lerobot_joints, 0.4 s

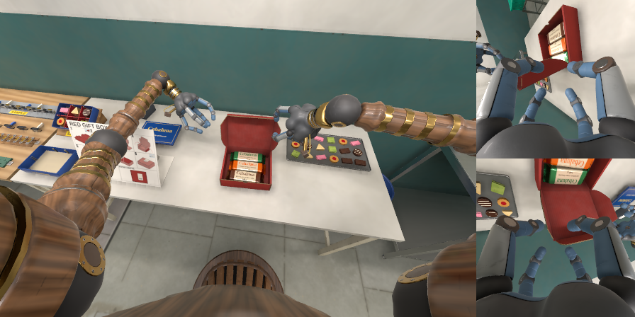R joints 61 87 -97 134 55 -59 31, 643 -136 1152, 53 34 -78, 46 66 59, 70, tips 0 -45 179, 45 0 179, 0 44 179, -45 0 179. L joints 37 63 -65 52 109 -106 -51, 733 219 1057, -39 -74 -55, -50 67 -54, 70, tips 0 45 179, 45 0 179, 0 -44 179, -45 0 179. Torso joints 449. Base. Head 5 55. Camera 109 6 1683, 57 5 -82, 9 -100 0
{"right_j1.pos": 61.4, "right_j2.pos": 87.4, "right_j3.pos": -96.7, "right_j4.pos": 134.2, "right_j5.pos": 54.9, "right_j6.pos": -59.0, "right_j7.pos": 31.0, "right_grip.pos": 36, "right_thumb_x.pos": 0.0, "right_thumb_y.pos": -44.9, "right_thumb_z.pos": 179.0, "right_index_x.pos": 44.5, "right_index_y.pos": 0.2, "right_index_z.pos": 178.8, "right_middle_x.pos": -0.1, "right_middle_y.pos": 44.5, "right_middle_z.pos": 178.6, "right_ring_x.pos": -44.6, "right_ring_y.pos": -0.1, "right_ring_z.pos": 179.1, "left_j1.pos": 37.2, "left_j2.pos": 62.5, "left_j3.pos": -65.2, "left_j4.pos": 52.1, "left_j5.pos": 108.7, "left_j6.pos": -106.3, "left_j7.pos": -51.1, "left_grip.pos": 36, "left_thumb_x.pos": 0.0, "left_thumb_y.pos": 44.9, "left_thumb_z.pos": 178.7, "left_index_x.pos": 44.7, "left_index_y.pos": 0.0, "left_index_z.pos": 178.7, "left_middle_x.pos": 0.3, "left_middle_y.pos": -44.3, "left_middle_z.pos": 178.9, "left_ring_x.pos": -44.7, "left_ring_y.pos": 0.3, "left_ring_z.pos": 178.8, "t1.pos": 449.1, "forward.pos": 0.0, "left.pos": 0.0, "turn_left.pos": 0.0, "pan.pos": 4.9, "tilt.pos": 55.0}

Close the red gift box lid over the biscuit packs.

{"right_j1.pos": 65.0, "right_j2.pos": 79.0, "right_j3.pos": -91.7, "right_j4.pos": 114.3, "right_j5.pos": 92.2, "right_j6.pos": -58.4, "right_j7.pos": -9.0, "right_grip.pos": 36, "right_thumb_x.pos": 0.0, "right_thumb_y.pos": -44.2, "right_thumb_z.pos": 179.2, "right_index_x.pos": 44.2, "right_index_y.pos": 0.3, "right_index_z.pos": 178.8, "right_middle_x.pos": -0.1, "right_middle_y.pos": 44.6, "right_middle_z.pos": 178.5, "right_ring_x.pos": -44.7, "right_ring_y.pos": 0.0, "right_ring_z.pos": 179.0, "left_j1.pos": 37.0, "left_j2.pos": 62.6, "left_j3.pos": -65.2, "left_j4.pos": 51.8, "left_j5.pos": 108.7, "left_j6.pos": -106.3, "left_j7.pos": -51.3, "left_grip.pos": 36, "left_thumb_x.pos": 0.0, "left_thumb_y.pos": 45.0, "left_thumb_z.pos": 178.7, "left_index_x.pos": 44.8, "left_index_y.pos": 0.0, "left_index_z.pos": 178.6, "left_middle_x.pos": 0.3, "left_middle_y.pos": -44.5, "left_middle_z.pos": 178.8, "left_ring_x.pos": -44.8, "left_ring_y.pos": 0.3, "left_ring_z.pos": 178.7, "t1.pos": 449.7, "forward.pos": -0.1, "left.pos": -0.1, "turn_left.pos": 0.0, "pan.pos": 4.9, "tilt.pos": 55.1}
